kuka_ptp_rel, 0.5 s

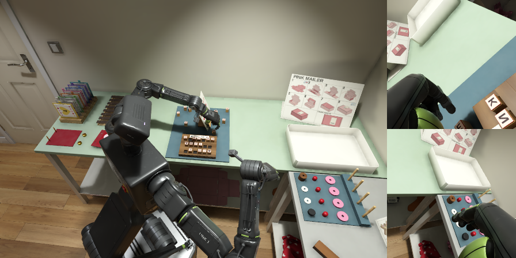R joints 31 83 10 125 87 -98 34, 360 -375 291, 0 0 -100, 100 0 0, 96, tips 15 -12 123, 21 106 124, 4 106 125, -13 107 122, -28 104 102. L joints 94 39 -103 95 76 -44 15, 558 109 89, 9 8 -99, -69 72 0, 14, tips 15 -26 124, 15 -68 125, 6 -43 74, -10 -40 66, -21 -39 60. Torso joints 348. Base. Camera -138 -607 1107, 42 55 -72, 78 -62 -2

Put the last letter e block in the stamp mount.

R: PTP_REL {A1 -0.03, A2 -0.04, A3 0.11, A4 0.05, A5 0.01, A6 -0.08, A7 0.03}
L: PTP_REL {A1 -1.59, A2 -1.97, A3 -0.55, A4 -1.71, A5 -10.28, A6 -3.20, A7 15.21}
L: GRIP(14.3)
